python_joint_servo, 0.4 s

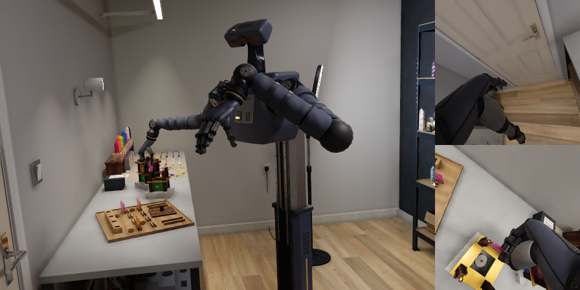R joints -35 60 53 59 70 -68 -23, 215 -792 186, -23 12 -96, 82 -51 -26, 1, tips 15 35 125, 20 51 122, 5 50 121, -13 68 122, -28 70 110. L joints 40 64 -13 129 64 -100 40, 457 319 436, 0 0 -100, -100 0 0, 96, tips 15 12 123, 21 -106 124, 4 -106 125, -13 -107 122, -28 -104 102. Torso joints 911. Base. Camera 1071 1307 625, -52 -84 -16, -84 54 -6
right.servo_j([-0.618, 1.045, 0.925, 1.024, 1.215, -1.179, -0.394])
right.gripper.move(0.001)
right.move_thumb(0.015, 0.035, 0.125)
right.move_index(0.020, 0.051, 0.122)
right.move_middle(0.005, 0.050, 0.121)
right.move_ring(-0.013, 0.068, 0.122)
right.move_little(-0.028, 0.070, 0.110)
left.servo_j([0.702, 1.109, -0.221, 2.246, 1.113, -1.744, 0.701])
left.gripper.move(0.096)
left.move_thumb(0.015, 0.012, 0.123)
left.move_index(0.021, -0.106, 0.124)
left.move_middle(0.004, -0.106, 0.125)
left.move_ring(-0.013, -0.107, 0.122)
left.move_little(-0.028, -0.104, 0.102)
torso.move(0.911)
base.move(0.000, 0.000, 0.000)

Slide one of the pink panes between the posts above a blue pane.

right.servo_j([-0.550, 1.024, 0.839, 0.960, 1.214, -1.116, -0.436])
right.gripper.move(0.000)
right.move_thumb(0.016, 0.039, 0.125)
right.move_index(0.020, 0.048, 0.122)
right.move_middle(0.005, 0.047, 0.120)
left.servo_j([0.699, 1.111, -0.218, 2.247, 1.115, -1.743, 0.701])
